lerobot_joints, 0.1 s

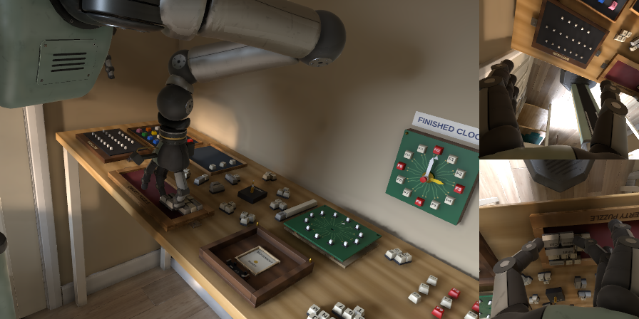R joints 84 35 -118 137 -70 -27 117, 287 -150 881, 1 3 -100, 32 95 3, 43, tips 0 -32 145, 23 78 145, 0 28 146, -23 78 145. L joints -37 137 27 117 -55 24 -120, 476 321 1082, 0 0 -100, 0 -100 0, 126, tips 0 76 145, 23 -74 147, 0 -74 147, -23 -74 147. Torso joints 810. Base. Camera -318 -627 1317, 82 41 -39, 49 -86 12
{"right_j1.pos": 84.0, "right_j2.pos": 35.2, "right_j3.pos": -117.9, "right_j4.pos": 137.2, "right_j5.pos": -69.7, "right_j6.pos": -27.2, "right_j7.pos": 117.0, "right_grip.pos": 34, "right_thumb_x.pos": 0.0, "right_thumb_y.pos": -32.4, "right_thumb_z.pos": 144.7, "right_index_x.pos": 23.0, "right_index_y.pos": 78.4, "right_index_z.pos": 144.7, "right_middle_x.pos": 0.0, "right_middle_y.pos": 28.4, "right_middle_z.pos": 146.1, "right_ring_x.pos": -23.0, "right_ring_y.pos": 78.0, "right_ring_z.pos": 145.2, "left_j1.pos": -36.7, "left_j2.pos": 137.5, "left_j3.pos": 27.1, "left_j4.pos": 116.7, "left_j5.pos": -55.3, "left_j6.pos": 23.5, "left_j7.pos": -119.6, "left_grip.pos": 100, "left_thumb_x.pos": 0.0, "left_thumb_y.pos": 75.7, "left_thumb_z.pos": 144.9, "left_index_x.pos": 23.0, "left_index_y.pos": -74.1, "left_index_z.pos": 146.5, "left_middle_x.pos": 0.0, "left_middle_y.pos": -74.1, "left_middle_z.pos": 146.5, "left_ring_x.pos": -23.0, "left_ring_y.pos": -74.1, "left_ring_z.pos": 146.5, "t1.pos": 810.4, "forward.pos": 0.0, "left.pos": 0.0, "turn_left.pos": 0.0}

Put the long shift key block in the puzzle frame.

{"right_j1.pos": 83.9, "right_j2.pos": 35.6, "right_j3.pos": -118.0, "right_j4.pos": 137.2, "right_j5.pos": -69.6, "right_j6.pos": -27.3, "right_j7.pos": 116.6, "right_grip.pos": 22, "right_thumb_x.pos": 0.0, "right_thumb_y.pos": -23.2, "right_thumb_z.pos": 142.9, "right_index_x.pos": 23.0, "right_index_y.pos": 78.8, "right_index_z.pos": 144.6, "right_middle_x.pos": 0.0, "right_middle_y.pos": 15.4, "right_middle_z.pos": 143.2, "right_ring_x.pos": -23.0, "right_ring_y.pos": 77.9, "right_ring_z.pos": 145.3, "left_j1.pos": -36.7, "left_j2.pos": 137.5, "left_j3.pos": 27.1, "left_j4.pos": 116.7, "left_j5.pos": -55.3, "left_j6.pos": 23.5, "left_j7.pos": -119.6, "left_grip.pos": 100, "left_thumb_x.pos": 0.0, "left_thumb_y.pos": 75.8, "left_thumb_z.pos": 144.9, "left_index_x.pos": 23.0, "left_index_y.pos": -74.1, "left_index_z.pos": 146.5, "left_middle_x.pos": 0.0, "left_middle_y.pos": -74.1, "left_middle_z.pos": 146.5, "left_ring_x.pos": -23.0, "left_ring_y.pos": -74.1, "left_ring_z.pos": 146.5, "t1.pos": 810.4, "forward.pos": 0.1, "left.pos": 0.0, "turn_left.pos": 0.0}
